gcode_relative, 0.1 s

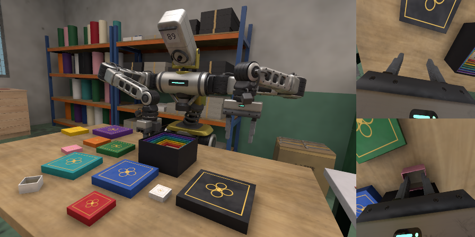R 372 15 830, 0 0 -100, -100 2 0, 30. L 361 371 938, 0 0 -100, 1 -100 0, 61. Base. Camera 951 453 1097, -87 -46 -19, -47 88 5

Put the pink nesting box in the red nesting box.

T1 G91 G1 X0.0 Y0.0 Z5.0 A0.0 B0.0 C0.0 S33.3
